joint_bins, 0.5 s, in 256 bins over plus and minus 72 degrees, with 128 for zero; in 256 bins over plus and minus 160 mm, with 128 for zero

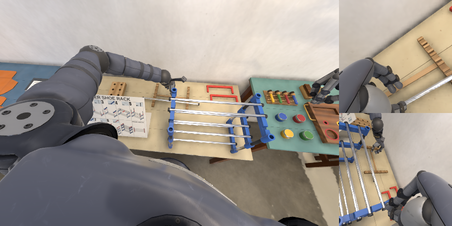R joints 69 71 -48 109 107 -79 -27, 468 -279 523, 1 0 -100, 43 90 1, 0, tips 13 41 124, 24 47 125, 6 51 124, -10 41 61, -21 40 55. L joints 68 38 -109 78 46 -42 87, 578 226 133, -15 -17 -97, -94 -27 20, 22, tips 15 -29 124, 24 -65 125, 6 -65 126, -10 -40 66, -21 -39 60. Torso joints 830. Base. Head 25 63. Camera 107 27 821, 41 19 -89, 42 -91 0

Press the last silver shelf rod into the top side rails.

128 128 128 128 128 128 128 0 128 128 128 128 128 128 128 128 128 128 128 128 128 128 128 118 113 125 99 136 133 115 57 128 128 128 128 128 128 128 128 128 128 128 128 128 128 128 128 128 128 128 128 128
